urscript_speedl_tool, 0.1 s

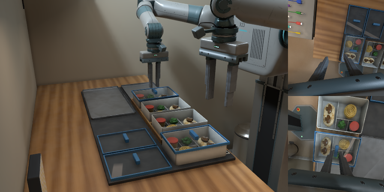R 42 444 1323, 0 100 0, -96 0 -29, 22. L 210 301 765, 0 100 1, -57 0 82, 59. Base. Camera 1399, -1 35 93, 100 2 0

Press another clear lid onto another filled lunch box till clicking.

speedl(in_tool([-0.221, 0.000, -0.105, 0.00, 0.00, 0.00]), a=5) # right
rq_move(210) # right
speedl(in_tool([0.123, 0.193, 0.142, 0.03, 0.01, -1.02]), a=5) # left
rq_move(191) # left
set_base([0.000, 0.000, 0.00])
